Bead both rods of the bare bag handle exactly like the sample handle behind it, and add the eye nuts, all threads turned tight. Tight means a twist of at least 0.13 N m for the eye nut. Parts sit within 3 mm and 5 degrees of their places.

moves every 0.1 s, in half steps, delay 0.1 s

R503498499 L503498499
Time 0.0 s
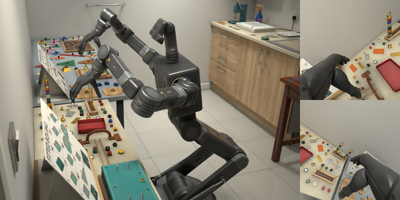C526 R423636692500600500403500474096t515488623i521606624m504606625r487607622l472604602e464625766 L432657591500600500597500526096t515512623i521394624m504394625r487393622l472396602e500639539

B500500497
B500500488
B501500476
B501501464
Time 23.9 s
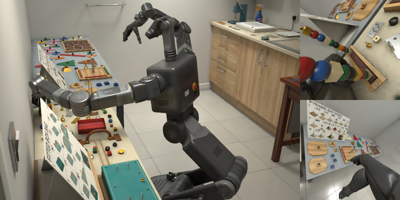C526 R475636767500600500413500549096t515488623i521606624m504606625r487607622l472604602e556625791 L353707662482598492516495401005t515468624i516439625m507456571r490460563l479460556e424666595

L503424499m500500497r500500497l500500498
L502422501m500500497r500499498l500499498
L503424502i501506499m500500497e496462511
L507424504
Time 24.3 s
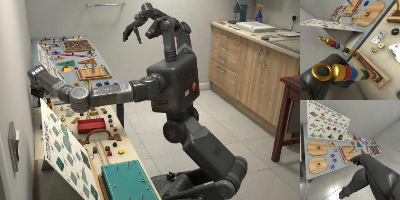C526 R475636767500600500413500549096t515488623i521606624m504606625r487607622l472604602e556625791 L353695662481598492516495401006t516468624i516438625m507456567r490460560l479460554e424661597

L517428510r500499499
L530436520
L532430521500498500500
L523410513500496500500
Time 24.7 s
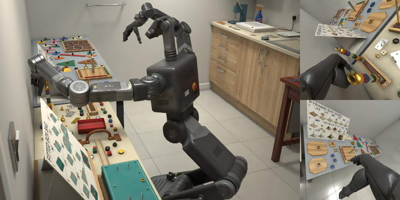C526 R475636767500600500413500549096t515488623i521606624m504606625r487607622l472604602e556625791 L356681664482598492516495401006t515468624i516439626m507456566r490459559l478459553e423655598

L525392505501494498500
L543386502501494498500e506446501
L573402501500492500500
L605432503500492500500
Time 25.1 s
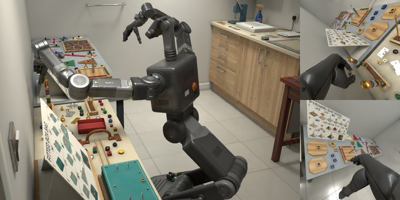C526 R475636767500600500413500549096t515488623i521606624m504606625r487607622l472604602e556624791 L361662666482598492519496402006t516468624i516439626m507456565r490459558l478459553e424647599

L625474503500492500500t501494499i500506498
L634502503500492500500t501492498i501508497m500500499r499499499l500499499
L636520504500492500500t501491498i501509497m500500498r499499498l500499498
L633528505501492498500t501489497i501510497e521510447
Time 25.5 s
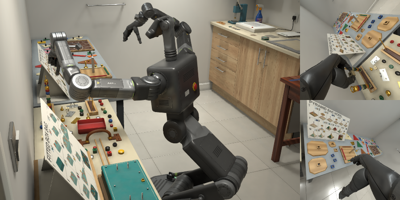C526 R475636767500600500413500549096t515488623i521606624m504606625r487607622l472604602e557624791 L387655666482598491526496403005t516468624i516440625m507456565r490458558l478459553e428646586

L631534504501494498500t502488496i502511496m500499498
L627538504499494497500t502487496i502513496r500499499
L606532504499494497500
L580526502t501487496
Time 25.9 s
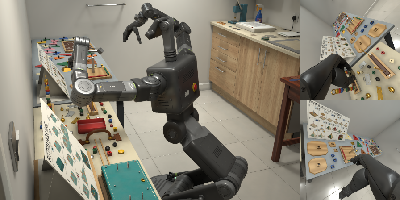C526 R475636767500600500413500549096t515488623i521606624m504606625r487607622l472604602e556625791 L412661667482598490530496405005t516467624i516440625m507455563r490457556l478458551e431647579

L550516501501496498500
L522508501
Lt501492498i502509497
Lt501495499i501505498
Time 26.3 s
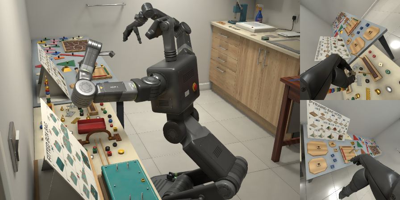C526 R475636767500600500413500549096t515488623i521606624m504606625r487607622l472604602e556625791 L421665668483598490533496406005t516467624i516440625m507455563r490457556l478458551e432648578

Lm500501501r500500501
L503498499500502500500m500501502l501500501
L509498501500504500500r500501501
L513500501500506500500
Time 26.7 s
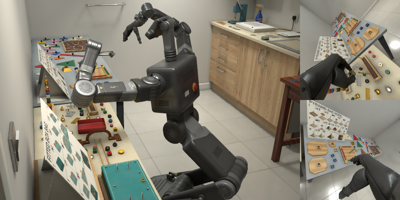C526 R475636767500600500413500549096t515488623i521606624m504606625r487607622l472604602e556625791 L421665668483598490532496405006t516468624i516439625m507456564r490457557l478458551e431648578

L517502503502508501500
L519504504502510501500
L516506505502508501500
L511506502
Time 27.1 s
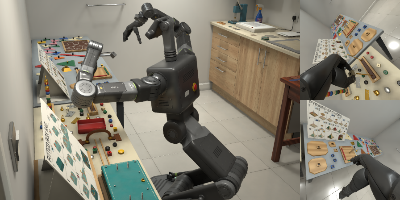C526 R475636767500600500413500549096t515488623i521606624m504606625r487607622l472604602e556625791 L423665669482598491527497404006t516468624i516439625m507456564r490458558l479458552e432648578

L504510500500502500500
L503512499
L503514499
L503514499
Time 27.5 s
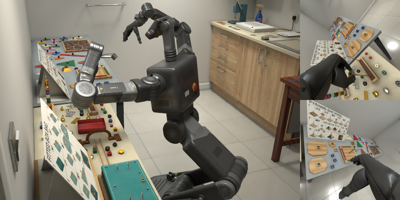C526 R475636767500600500413500549096t515488623i521606624m504606625r487607622l472604602e556625791 L424668669482598492525497403006t516468624i516439625m507456564r490458558l479458552e432649578

L501518498502500497500
L499522497504500489500
L498522496508500474500
L495518497511498460500e511516481
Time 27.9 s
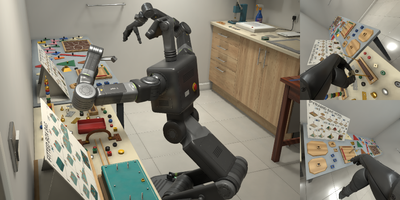C526 R475636767500600500413500549096t515488623i521606624m504606625r487607622l472604602e556625791 L424672669485599493525497403006t516468624i516439625m507456564r490458558l479458552e432651576

L490518497513498450500e511516481
L490522497513498445500
L491530495513498445500
L493538496513498450500
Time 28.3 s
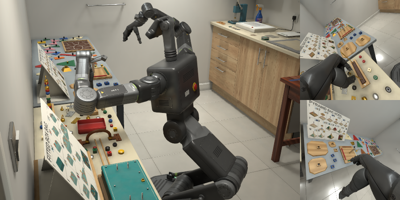C526 R475636767500600500413500549096t515488623i521606624m504606625r487607622l472604602e556625791 L424677669521598502525497403006t516468624i516439625m507456564r490458558l479458552e435656573

L497558498509500468500
L501580498
L503592499t500493498
L503594499t499494498
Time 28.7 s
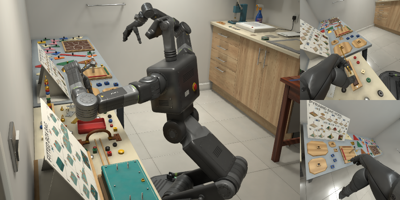C526 R475636767500600500413500549096t515488623i521606624m504606625r487607622l472604602e556625791 L424689669539592507524497403006t516468624i516439625m507456564r490458558l479458552e436662570

L503582499l500501501
L501562498
L501534498t501495499
hold
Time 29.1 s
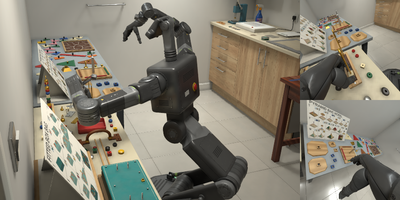C526 R475636767500600500413500549096t515488623i521606624m504606625r487607622l472604602e556625791 L424704669539592507524497403005t515468624i516439625m507456564r490458558l478459553e437666569

hold
hold
L502496501500494500500
L502498501500488500500
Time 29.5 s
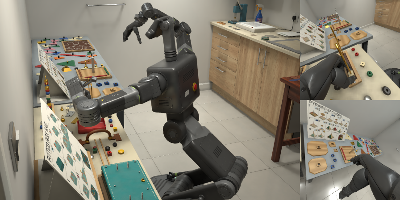C526 R475636767500600500413500549096t515488623i521606624m504606625r487607622l472604602e556625791 L424705669539592507525497403006t516468624i516439625m507456564r490458558l478459553e438666569

L503498499500486500500
L501498498500486500500
hold
hold
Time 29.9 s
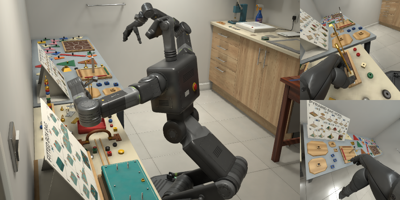C526 R475636767500600500413500549096t515488623i521606624m504606625r487607622l472604602e556625791 L424705669538592510533497405006t516468624i516439625m507456564r490458558l478459553e439666568

hold
hold
Lt500495499i500504499
L503498499t500498500i500501500
Lt500501500i500499500
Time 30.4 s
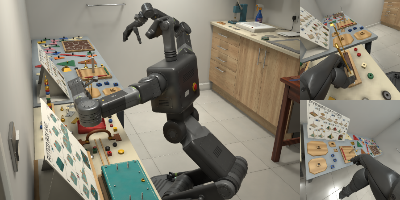C526 R475636767500600500413500549096t515488623i521606624m504606625r487607622l472604602e556625791 L423705669538592511534497406006t515468624i515439625m507456564r490458558l478459553e439666567

Lt500502500i500499500
Lt500502500i500498500
Lt500503500i500498500
Lt500505500i500495500m500500501r500500501l500500501
